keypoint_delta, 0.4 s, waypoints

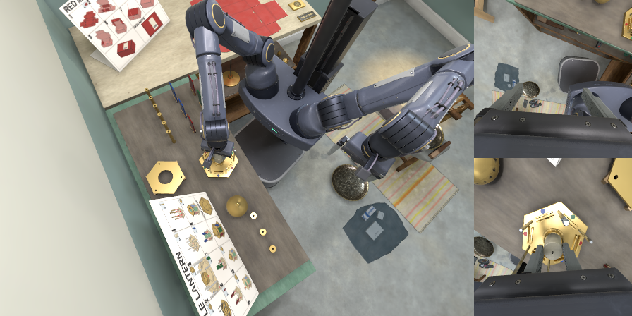R -31 822 300, 1 100 0, -97 1 26, 34. L 363 603 197, 0 100 0, -71 0 71, 110. Base. Camera 908, 5 94 33, 100 -5 0

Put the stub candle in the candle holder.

R500508499512500497487500504 L500500500 B500500500
